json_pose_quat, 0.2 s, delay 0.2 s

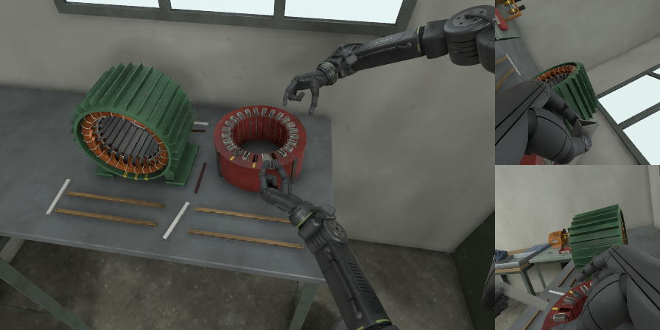R 570 -219 222, -31 82 -48, 86 45 22, 39, tips 13 4 105, 13 75 106, 5 37 63, -8 34 56, -18 33 50. L 514 -26 199, 67 -65 36, -70 -71 0, 0, tips 13 -32 103, 14 -49 104, 5 -37 54, -9 -36 47, -19 -35 43. Base. Camera 248 386 742, 42 -52 -75, -78 -63 0
{"right": {"position": [0.570, -0.219, 0.222], "rotation": [0.380, -0.396, -0.763, -0.342], "gripper": 0.039, "thumb": [0.013, 0.004, 0.105], "index": [0.013, 0.075, 0.106], "middle": [0.005, 0.037, 0.063], "ring": [-0.008, 0.034, 0.056], "little": [-0.018, 0.033, 0.050]}, "left": {"position": [0.514, -0.026, 0.199], "rotation": [0.311, 0.524, -0.215, 0.763], "gripper": 0.000, "thumb": [0.013, -0.032, 0.103], "index": [0.014, -0.049, 0.104], "middle": [0.005, -0.037, 0.054], "ring": [-0.009, -0.036, 0.047], "little": [-0.019, -0.035, 0.043]}, "base": [0.000, 0.000, 0.000]}

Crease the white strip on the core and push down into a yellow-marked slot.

{"right": {"position": [0.570, -0.218, 0.221], "little": [-0.018, 0.033, 0.051]}, "left": {"position": [0.518, -0.032, 0.218], "rotation": [0.335, 0.515, -0.250, 0.748], "thumb": [0.014, -0.033, 0.103], "index": [0.014, -0.047, 0.104], "ring": [-0.009, -0.036, 0.048], "little": [-0.018, -0.034, 0.044]}}
